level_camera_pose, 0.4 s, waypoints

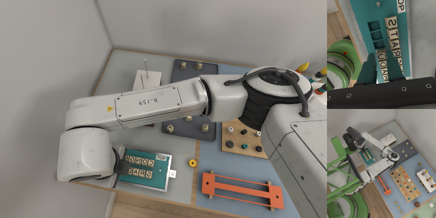R -129 487 40, 0 100 0, 21 0 98, 24. Base. Head 11 64. Camera 1350, 0 90 43, 100 0 0
R468622260500600500521500598024 B500500500 E500500

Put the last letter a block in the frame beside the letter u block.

R476614268500600500562500578024 E501500
